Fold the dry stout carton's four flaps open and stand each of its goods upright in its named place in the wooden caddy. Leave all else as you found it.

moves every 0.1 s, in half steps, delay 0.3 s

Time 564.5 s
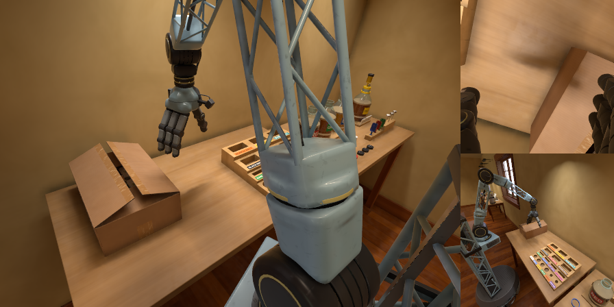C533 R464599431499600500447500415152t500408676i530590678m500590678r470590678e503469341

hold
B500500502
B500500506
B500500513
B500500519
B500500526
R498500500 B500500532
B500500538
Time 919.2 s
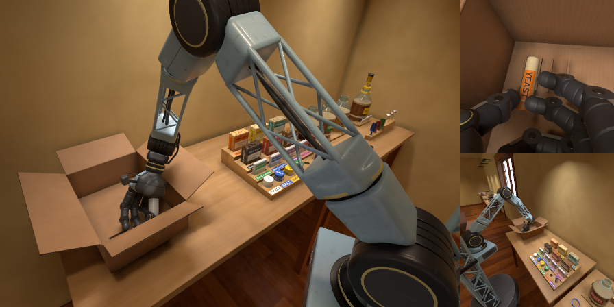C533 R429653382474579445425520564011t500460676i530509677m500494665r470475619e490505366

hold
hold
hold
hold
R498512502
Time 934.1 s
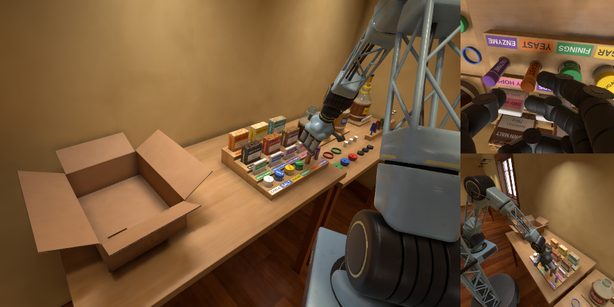C533 R590633480493594533422516439026t500445676i530508676m500494665r470475619e586482380

hold
hold
hold
hold
hold
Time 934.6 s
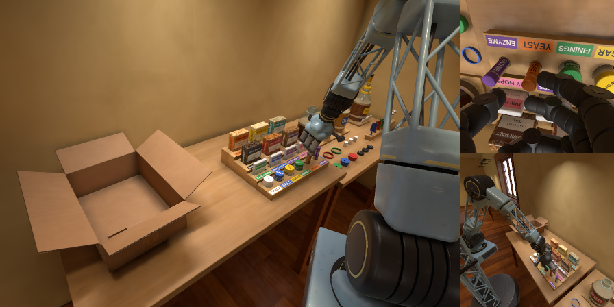C533 R590633480493594533422516439026t500445676i530508676m500494665r470475619e586482380

hold
hold
R481494493498504500500t500517500i500526501m500534512r500529544
R455488487498510502500i500526502r500551556
R424482478498516502500t500514500i500521501e448480482
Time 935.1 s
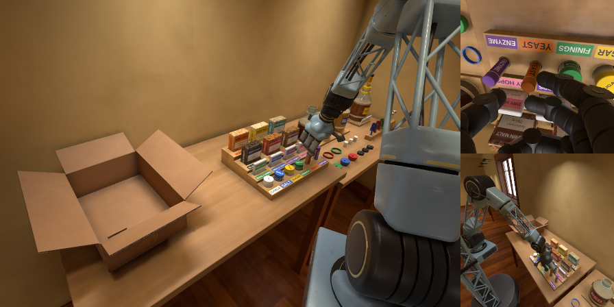C533 R590633480493594533422516439026t500445676i530508676m500494665r470475619e586482380

R407478474496520501500i500510501m500518503r500531517e443478475
R395474472494524501500i500505500r500520507e442478471
R391474469493524503500i500502500e446480472
R389472469495524503500e452480470
R387472469493526503500e461484474
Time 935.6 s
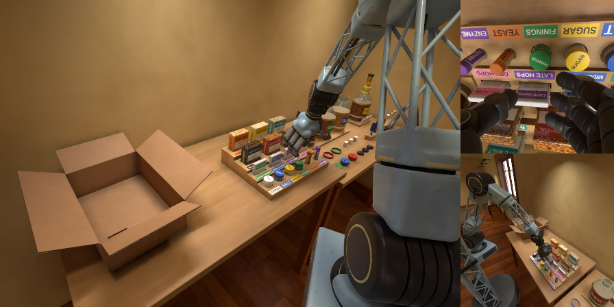C533 R574629476496595531415513449047t500461676i530534678m500531678r470525675e577479377

R383472468493526503500e469488477
R383472468493526503500e470490481
R381470468493526503500e459492480
R378468467493528503500e446494480
R374470467493528503500
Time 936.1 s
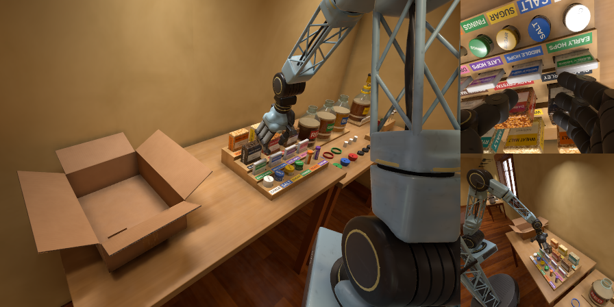C533 R540621466500597526404508472050t500462676i530535678m500535678r470535678e563474368

R376470467493528503500
R376470467495528503500
R374470465495528505500
R374470465493528505500
R376470467493526503500
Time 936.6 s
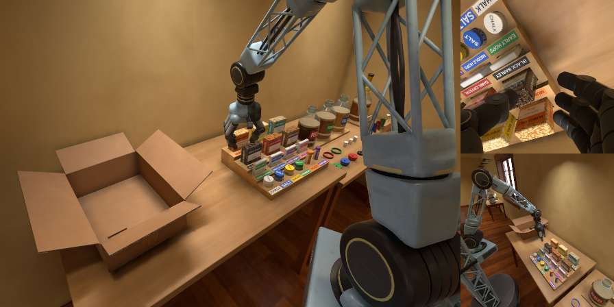C533 R507612457504598521400505497050t500462676i530535678m500535678r470535678e548473363

R376470467493526503500
R374470467495528503500
R376470467495528503500
R376472467493526505500
R376470467493526505500
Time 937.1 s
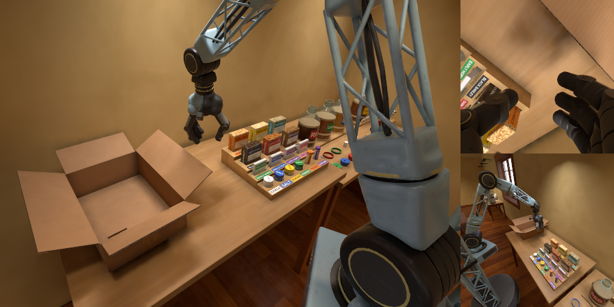C533 R474604447505599514403502523050t500462676i530535678m500535678r470535678e533476362

R376470467495528505500
R374472465495528503500
R374474465495528503500
R376486467493528505500
R376508467493528505500
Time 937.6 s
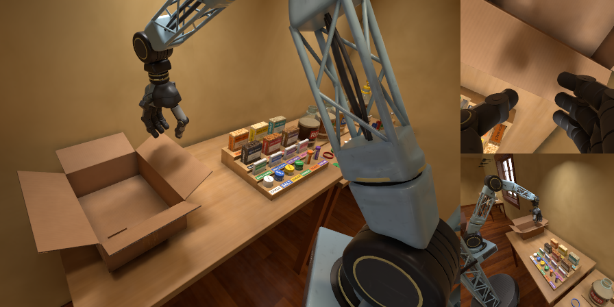C533 R440596437505600508412501547050t500462676i530535678m500535678r470535678e517483362

R385538468495528505500
R403574473497526506500e434560518
R432602482497522506500
R461622490497516504500
R483626495499510504500
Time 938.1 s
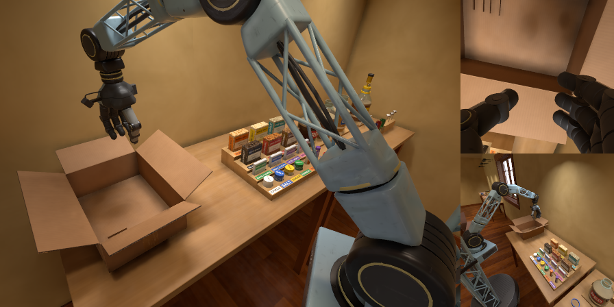C533 R411599429503600502425501566050t500462676i530535678m500535678r470535678e501494364

R496616497499506504500
R504594501499504504500
R504568503502504502500
R502542500
R502518500
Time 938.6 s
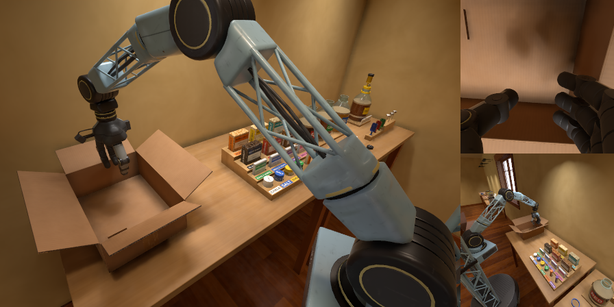C533 R403632427501600499434501575050t500462676i530535678m500535678r470535678e488510370

hold
hold
hold
R498520498
R496540497
